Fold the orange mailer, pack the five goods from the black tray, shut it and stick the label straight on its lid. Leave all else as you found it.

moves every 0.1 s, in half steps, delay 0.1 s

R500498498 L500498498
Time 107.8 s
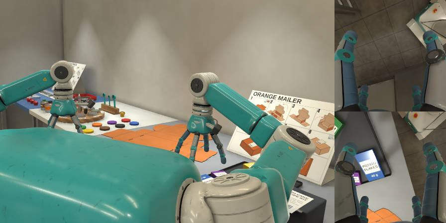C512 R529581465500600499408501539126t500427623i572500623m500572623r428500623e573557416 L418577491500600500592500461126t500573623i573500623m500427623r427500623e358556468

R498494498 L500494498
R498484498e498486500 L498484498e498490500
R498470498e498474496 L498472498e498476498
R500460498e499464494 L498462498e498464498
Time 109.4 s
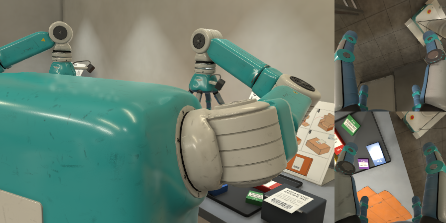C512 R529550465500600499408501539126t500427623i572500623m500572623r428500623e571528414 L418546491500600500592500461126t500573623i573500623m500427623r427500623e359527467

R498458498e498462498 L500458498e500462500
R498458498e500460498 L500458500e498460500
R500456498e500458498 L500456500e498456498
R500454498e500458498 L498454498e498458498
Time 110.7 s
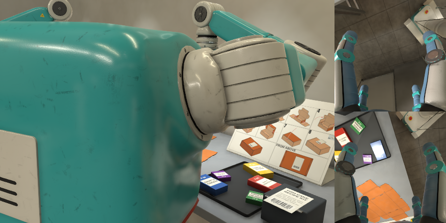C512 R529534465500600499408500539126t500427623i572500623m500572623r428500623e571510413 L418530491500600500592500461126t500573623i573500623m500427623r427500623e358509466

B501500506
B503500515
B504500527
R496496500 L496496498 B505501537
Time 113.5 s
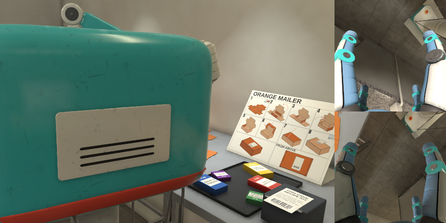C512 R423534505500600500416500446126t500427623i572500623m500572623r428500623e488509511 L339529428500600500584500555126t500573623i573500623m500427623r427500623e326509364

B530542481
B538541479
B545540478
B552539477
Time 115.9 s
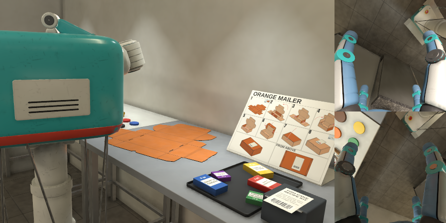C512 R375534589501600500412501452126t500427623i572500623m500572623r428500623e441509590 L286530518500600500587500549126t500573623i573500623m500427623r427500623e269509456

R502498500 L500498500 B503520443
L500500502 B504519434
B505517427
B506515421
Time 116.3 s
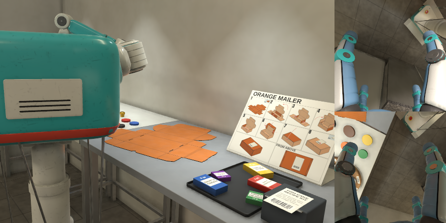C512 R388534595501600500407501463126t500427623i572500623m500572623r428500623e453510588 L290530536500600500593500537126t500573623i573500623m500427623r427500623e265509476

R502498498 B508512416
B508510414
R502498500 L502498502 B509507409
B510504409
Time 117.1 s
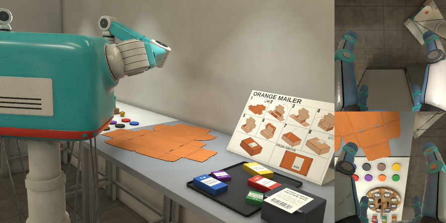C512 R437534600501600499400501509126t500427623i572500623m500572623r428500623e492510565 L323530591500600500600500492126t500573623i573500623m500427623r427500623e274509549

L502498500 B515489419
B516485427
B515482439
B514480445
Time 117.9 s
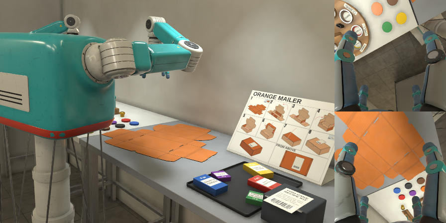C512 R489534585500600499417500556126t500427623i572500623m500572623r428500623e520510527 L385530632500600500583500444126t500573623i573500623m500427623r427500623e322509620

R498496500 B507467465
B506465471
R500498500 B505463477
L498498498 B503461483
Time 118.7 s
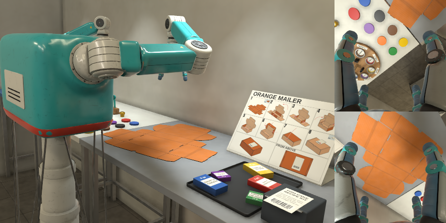C512 R507533572500600500431500572126t500427623i572500623m500572623r428500623e525509509 L415529639500600501570500428126t500573623i573500623m500427623r427500623e351509641

hold
hold
hold
hold
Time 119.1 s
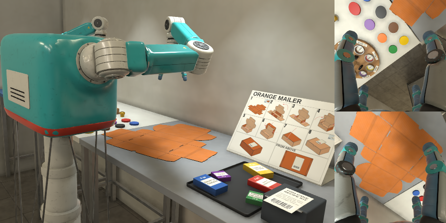C512 R506534575500600499429500570126t500427623i572500623m500572623r428500623e526510513 L413530640500600500572500430126t500573623i573500623m500427623r427500623e348509640

hold
hold
hold
R496496498
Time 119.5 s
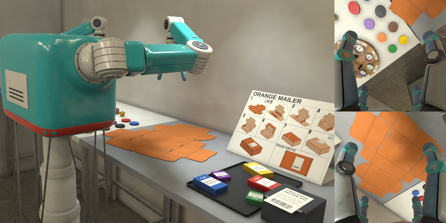C512 R506534575500600499429500570126t500427623i572500623m500572623r428500623e525510512 L412530640500600500572500430126t500573623i573500623m500427623r427500623e348509639

hold
B500500500
hold
hold
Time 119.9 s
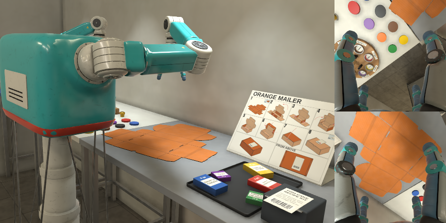C512 R506534575500600499429501570126t500427623i572500623m500572623r428500623e525510512 L412530640500600500572500430126t500573623i573500623m500427623r427500623e348509639

hold
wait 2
B500500502
B499500506
B498500510
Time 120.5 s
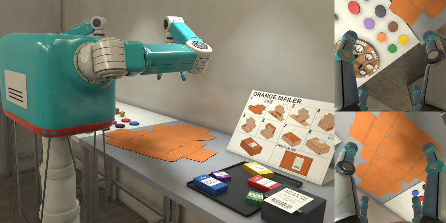C512 R506534575500600499429501570126t500427623i572500623m500572623r428500623e525510512 L412530640500600500572500430126t500573623i573500623m500427623r427500623e348509639

B499500510
B500500499
R500498498 L502498498
R502498498 L510502495496504498500
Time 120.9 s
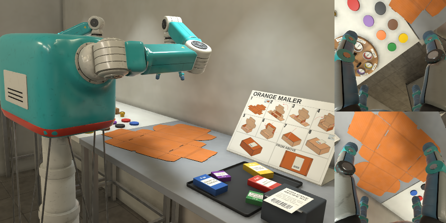C512 R504534576500600499427501569126t500427623i572500623m500572623r428500623e525510514 L409530640500600500573500432126t500573623i573500623m500427623r427500623e345509638

R500498496 L515504487492506495500
L520508480489508491500e502502500
L525512472487510489500e502500500
L529514464483512486500e504506500
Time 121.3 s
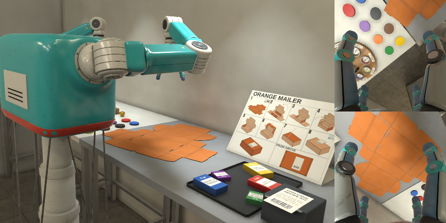C512 R505534576500600499428501569126t500427623i572500623m500572623r428500623e525510513 L413532637504600495570494429126t500573623i573500623m500427623r427500623e347510638

L536514457477514482500e506514503
L538514451474516480500e504512502
R498496500 L543514443470516477500e504510502
R498498500 L548512438466514475500e508514501
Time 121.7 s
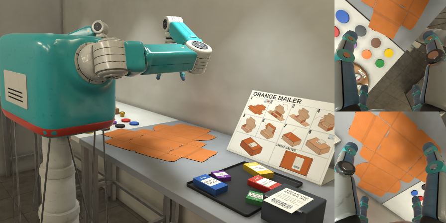C512 R505534576500600499428500569126t500427623i572500623m500572623r428500623e525509513 L422535628514597479560475424126t500573623i573500623m500427623r427500623e348511639

L552504432462512473500e508518503
L554496428459510468500e506518501
R498500498 L554492428455506468500e506524501
L558480433453500466500e504516500
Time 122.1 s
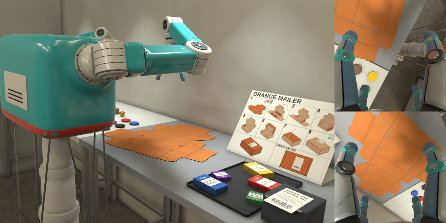C512 R505535576500600499428501569126t500427623i572500623m500572623r428500623e525510513 L433537614529583451544444430126t500573623i573500623m500427623r427500623e350515639

L560480437451496466500e506522501
L561470447449490467500e510528499
L564466459448482469500e508528499
L565468471448474471500e506524499
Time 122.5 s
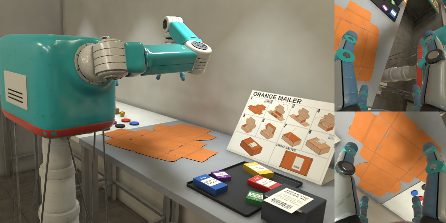C512 R505534576500600499428500569126t500427623i572500623m500572623r428500623e525509513 L447531600547551428528414457126t500573623i573500623m500427623r427500623e352519639

L565474490450468478500e506526499
L568480508449460482500e508530497
L568494526453454488500e510534495
L565510540456450496500e510532495
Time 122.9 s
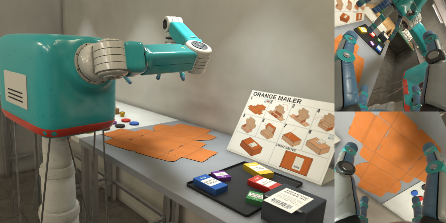C512 R505534576500600499428501569126t500427623i572500623m500572623r428500623e525510513 L463525598570513430516401498126t500573623i573500623m500427623r427500623e354525639

L560526551457446506500e508524497
L555542561458444516500e510522497
L548552566458444524500
L542556568455444532500
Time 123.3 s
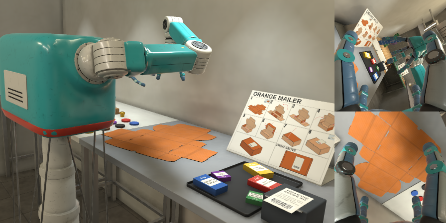C512 R505534576500600499428501569126t500427623i572500623m500572623r428500623e525510513 L477530610592497461513407536126t500573623i573500623m500427623r427500623e356530638

L535554565453446538500e526496502
L525552558448450542500e530490503
L514556545448452546500e534486503
L501556534450454550500e534476505
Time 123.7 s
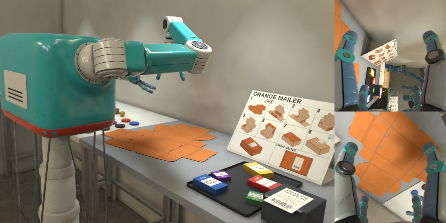C512 R505534576500600499428501569126t500427623i572500623m500572623r428500623e525509513 L485543625599516497514431571126t500573623i573500623m500427623r427500623e361531638

L488558517452458550500e532472505
L475558506455460552500e532472503
L464556495461464553500e534474501
L455550484467470553500e530476501
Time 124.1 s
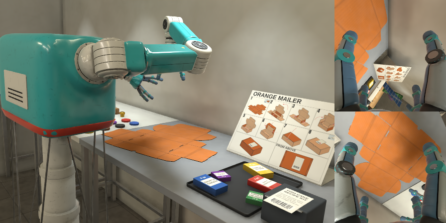C512 R505534576500600499428501569126t500427623i572500623m500572623r428500623e525509513 L483557630584553514506466594126t500573623i573500623m500427623r427500623e368526639

L448542477471474552500e526476500
L442534473473476552500
L440526471478478550500
L440516469482482547500
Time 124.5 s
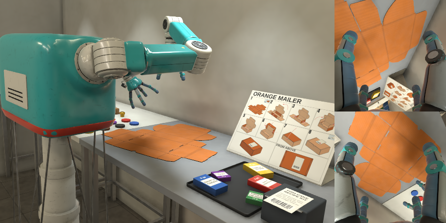C512 R505534576500600499428501569126t500427623i572500623m500572623r428500623e525510513 L472568626554583513494489599126t500573623i573500623m500427623r427500623e374521639

L442508471484486543500
L446502473487488539500
L450498474489490535500
L456494476491494531500e516480497
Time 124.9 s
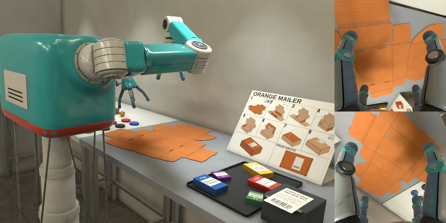C512 R505534576500600499428501569126t500427623i572500623m500572623r428500623e525510513 L459572620524597506484498599126t500573623i573500623m500427623r427500623e378517639

L464492481494496526500
L471492485496496520500
L477494488497498516500
L485494493497498510500
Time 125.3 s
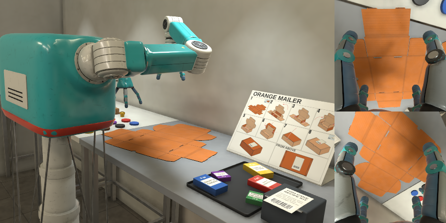C512 R505534576500600499428500569126t500427623i572500623m500572623r428500623e525510513 L450571615504600501480500598126t500573623i573500623m500427623r427500623e380514638

hold
hold
hold
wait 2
L498496498
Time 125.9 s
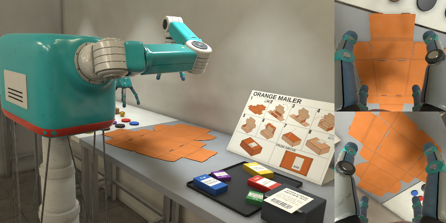C512 R505534576500600499428500569126t500427623i572500623m500572623r428500623e525510513 L448571614500600500479500598126t500573623i573500623m500427623r427500623e381513638

L498494498
hold
hold
R498504498500498500500
R501540494500484500500e514506481
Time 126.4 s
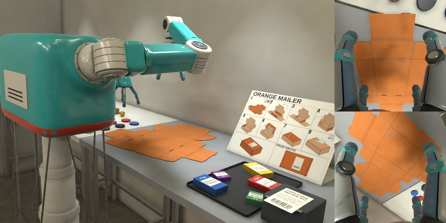C512 R505534576500600499428500569126t500427623i572500623m500572623r428500623e525510513 L448570614500600500479500598126t500573623i573500623m500427623r427500623e381513638

R503580488500470500500e525504464
R506598482500464500500e525510462
R506600482502462500500e521530466 L498504498
R505602484502462500500e514546473 L498536500
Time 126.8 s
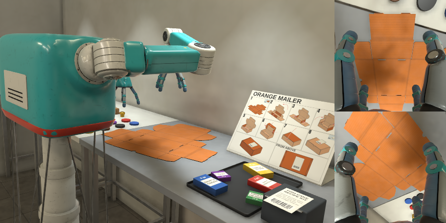C512 R506549574500600499417501555126t500427623i572500623m500572623r428500623e529511508 L448570614500600500479500598126t500573623i573500623m500427623r427500623e381513638

R505602484500462500500 L498572502
R505600484500462500500 L497586506500502500500
R505600484500462500500 L498590504
R505598484502462498500 L498586504
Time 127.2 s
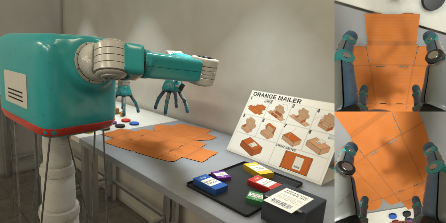C512 R507571571500600500404500529126t500427623i572500623m500572623r428500623e531522502 L448583615500600500480500598126t500573623i573500623m500427623r427500623e381520638

R503594484502464498500 L498582502
R501556490500478500500e497536488 L498550502
R500518496e496520496
hold
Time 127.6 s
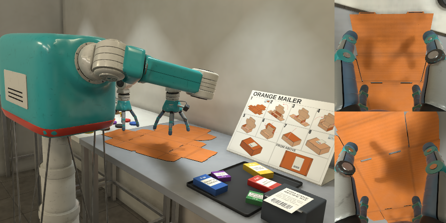C512 R508590568500600500400500505126t500427623i572500623m500572623r428500623e531532499 L448600616499600500480500598126t500573623i573500623m500427623r427500623e381529636

hold
hold
R498496500
R498494500
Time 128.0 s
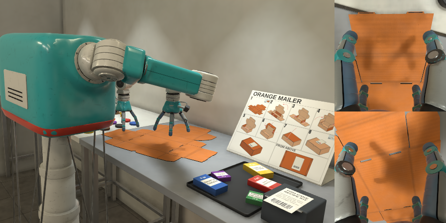C512 R508590568500600500400500505126t500427623i572500623m500572623r428500623e531532499 L448600616500600500480500598126t500573623i573500623m500427623r427500623e381529636

R496492500
hold
hold
hold
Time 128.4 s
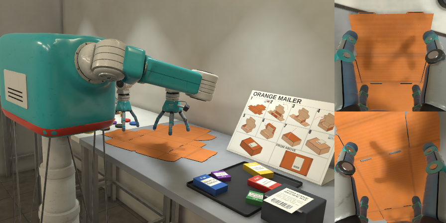C512 R508590568500600500400500505126t500427623i572500623m500572623r428500623e531532499 L448600616500600500480500598126t500573623i573500623m500427623r427500623e381529636

L500520498
L500542498502500498500
L500540498
L500526498
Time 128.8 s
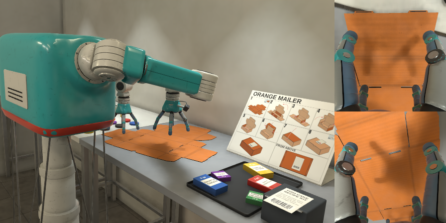C512 R508590568500600500400500505126t500427623i572500623m500572623r428500623e531532499 L448605616500600500480500598126t500573623i573500623m500427623r427500623e382532635

L500520498
L498516500
L498508500
hold
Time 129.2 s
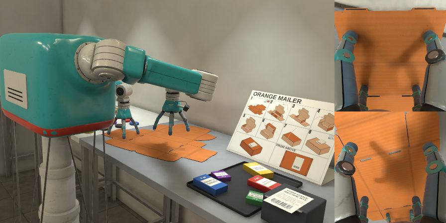C512 R508590568500600500400500505126t500427623i572500623m500572623r428500623e531532499 L449610616501600501480500598126t500573623i573500623m500427623r427500623e382535634

hold
L507508493500504502500
L515510485500510502500
L526510478500514500500i498500501m500502501
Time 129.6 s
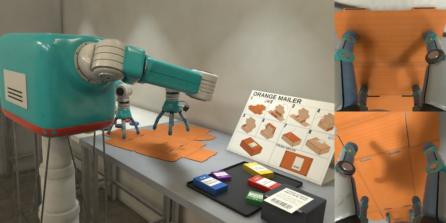C512 R508590568500600500400500505126t500427623i572500623m500572623r428500623e531532499 L449610616501600500481500598126t500573623i574500623m500426623r427500623e383535634

L530510475502518500500
L534510475502520502500t500498501i496500502
L534510481500522502500i495500502r502500501
L535510493502524502500
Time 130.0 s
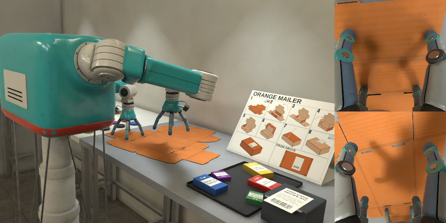C512 R508590568500600500400500505126t500427623i572500623m500572623r428500623e531532499 L456610612501600500492500600126t500574623i576500622m500426622r426500623e389536632

L530510507502522502500t500497501i494500502m500503501
L517510510502514502500m500504502
Li495500502r502500501
Lt500498501i495500502m500505502
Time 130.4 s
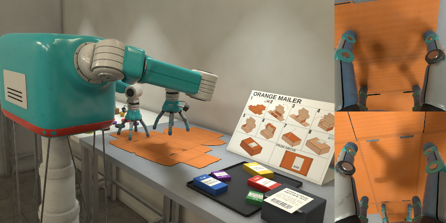C512 R508589568500600500400500505126t500427623i572500623m500572623r428500623e531532499 L462610612501600500506499600126t500573623i574500623m500425622r427500623e395536629

L498510500500502502500m500506502
Lm500507502r503500501
Li494500502
Lm500507503
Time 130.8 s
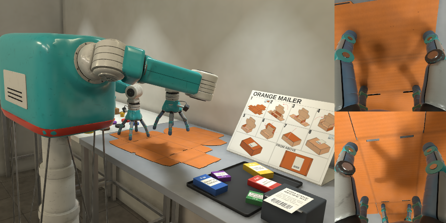C512 R508589568500600500400500505126t500427623i572500623m500572623r428500623e531532499 L462610612501600500507500600126t500573623i574500623m500425622r427500623e395536629

L502510500500506502500
L504512498500510502500m500507503e508498497
L504512498500514502500m500508503
R502498500 L504512498500514502500
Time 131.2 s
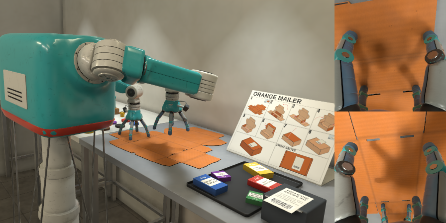C512 R508589568500600500400500505126t500427623i572500623m500572623r428500623e531532499 L462610612501600500509500600126t500573623i573500623m500426623r427500623e396535629

L504512496500514502500i495500502m500508503
L504512496500514502500i495500503
Lr502500501
hold
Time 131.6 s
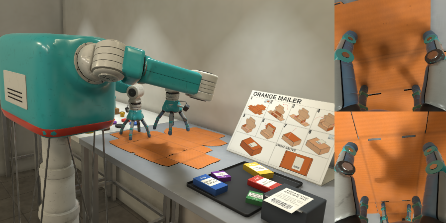C512 R508589568500600500400500505126t500427623i572500623m500572623r428500623e531532499 L464610612501600500518500598126t500573623i573500623m500427623r428500623e397535629

hold
L498490498502502502500r501500501
L500470502500498502500
L501456508498490500500t500500499i497500501m500504502
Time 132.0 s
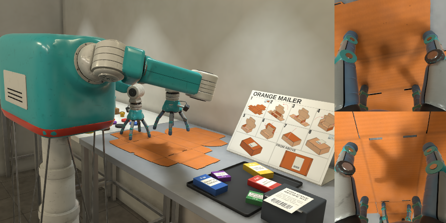C512 R508590568500600500400500505126t500427623i572500623m500572623r428500623e531532499 L464609612500600500518500598126t500572624i571500624m500429624r428500623e397534629

L501450512498484498500t500501499i502500498m500497499r499500499
L503456514498476498500i504500498m500495498
L506460521496472500500t500501500m500495498
L506462523496470500500
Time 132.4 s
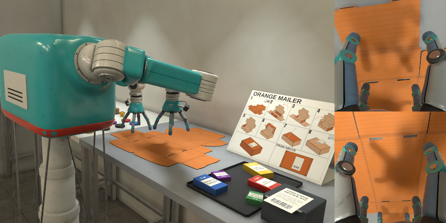C512 R508589568500600500400500505126t500427623i572500623m500572623r428500623e531532499 L465600614501600499507501600126t500572623i570500624m500431625r428500624e396530631

L506462523496468498500
L504464522496468498500
L504466520496470500500
L503478512498482500500
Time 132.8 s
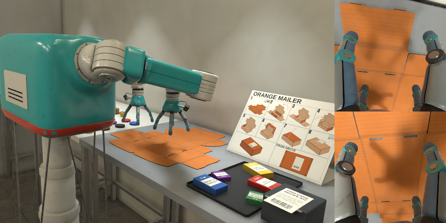C512 R508590568500600500400500505126t500427623i572500623m500572623r428500623e531532499 L466592620503600496483504598126t500573623i572500624m500428624r428500623e394527632

hold
hold
hold
Li502500499r498500500
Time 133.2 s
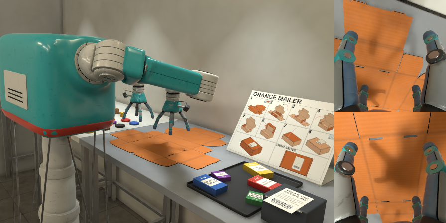C512 R508590568500600500400500505126t500427623i572500623m500572623r428500623e531532499 L467590621503600495475506597126t500573623i572500624m500428623r428500623e394526632

Li508500496r492500497
Li515500492r488500494
Lr484500490
Li517500488
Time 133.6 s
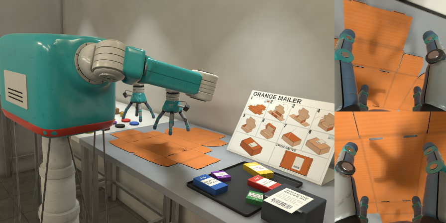C512 R508590568500600500400500505126t500427623i572500623m500572623r428500623e531532499 L467590621503600495476505597126t500573623i579500620m500428623r421500621e394526632

Li511500492r489500492
Li509500493r492500494
Lr494500495
hold
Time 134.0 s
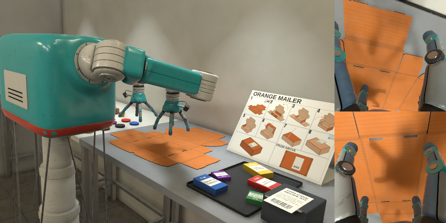C512 R508590568500600500400500505126t500427623i572500623m500572623r428500623e531532499 L467590621503600495476505597126t500573623i594500610m500428623r407500611e394526632

L502498500498496500500t500492500m500508500
L508504503498490498500t500488500m500511500
L510508503498488498500t500489500m500511500
L510508503496488498500t500491499m500510499
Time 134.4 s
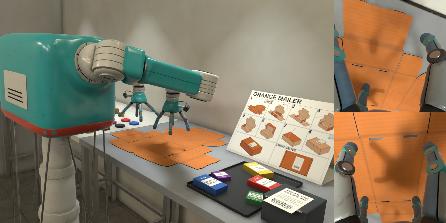C512 R508590568500600500400500505126t500427623i572500623m500572623r428500623e531532499 L467591622504600494472507596117t500565624i596500609m500435624r404500608e395526632

L510506503496486498500t500494499m500510499
L510508503498486498500t500495500m500510500
L510508503498488500500t500495500m500511500
L510508503496488500500t500493500m500512498
